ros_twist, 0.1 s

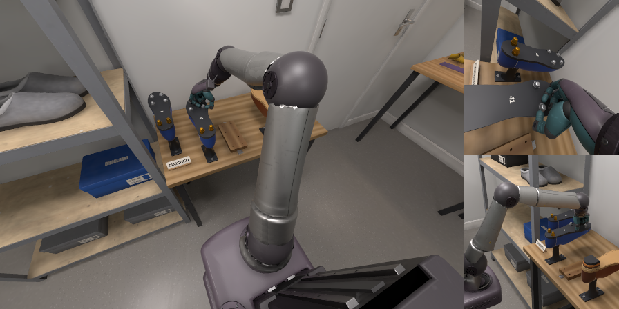R 610 -9 166, 0 -1 -100, 66 75 -1, 10, tips 18 29 106, 19 65 108, 6 43 68, -9 40 61, -21 40 55. Base. Camera 10 123 626, 56 -25 -79, -40 -91 0

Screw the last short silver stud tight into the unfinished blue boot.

twist: {linear: {x: 0.000, y: 0.000, z: 0.000}, angular: {x: 0.01, y: 0.02, z: 0.06}}
gripper: {position: 0.006}
thumb: {thumb_x: 0.002, thumb_y: -0.018, thumb_z: -0.001}
index: {index_x: 0.000, index_y: -0.026, index_z: -0.005}
middle: {middle_x: 0.000, middle_y: 0.000, middle_z: 0.000}
ring: {ring_x: 0.000, ring_y: 0.000, ring_z: 0.000}
little: {little_x: 0.000, little_y: 0.000, little_z: 0.000}
cmd_vel: {linear: {x: 0.000, y: 0.000}, angular: {z: 0.00}}
